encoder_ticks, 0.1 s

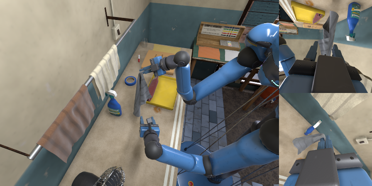R joints -22 36 129 -21 -108 -54, 604 -90 1311, 85 -3 -53, 44 -52 73, 6. L joints 10 12 114 65 -96 118, 535 93 1124, 32 -86 -40, 95 28 14, 51. Torso joints 742. Base. Camera 456 525 1845, 18 -64 -75, -97 -25 -1
1803,2456,3517,1811,817,1437,6,2164,2182,3343,2792,957,3387,51,742,0,0,2048

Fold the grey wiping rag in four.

1803,2456,3517,1811,818,1437,0,2164,2182,3342,2792,957,3387,51,742,0,0,2048
